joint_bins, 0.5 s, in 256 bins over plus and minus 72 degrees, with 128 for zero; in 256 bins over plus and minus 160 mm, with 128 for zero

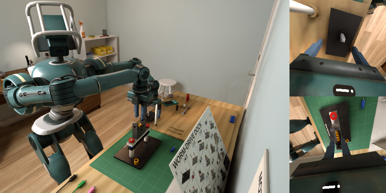R joints 106 -2 -93 67 -74 93 -22, 472 71 205, 0 0 -100, 100 3 0, 22. L joints 83 79 -95 115 -97 79 -57, 374 371 30, 0 0 -100, -100 5 0, 94. Torso joints 333. Base. Camera 859 -525 637, -47 77 -42, 85 53 3

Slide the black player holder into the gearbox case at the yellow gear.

128 128 128 128 128 128 128 51 127 127 128 128 127 127 128 125 128 128 128 128
